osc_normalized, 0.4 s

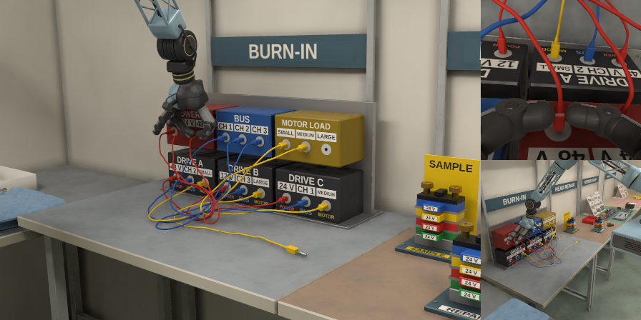R 884 184 1041, 29 15 -95, -25 96 8, 9, tips 0 -18 157, 30 125 156, 0 15 160, -30 123 159. Camera -127 -1266 1330, 62 76 -20, 77 -63 -3

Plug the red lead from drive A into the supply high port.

[-0.030, 0.002, -0.009, 0.008, 0.005, -0.013, 0.81, 0.000, -0.018, 0.001, 0.000, 0.000, 0.000, 0.000, 0.019, 0.007, 0.000, 0.026, -0.026]
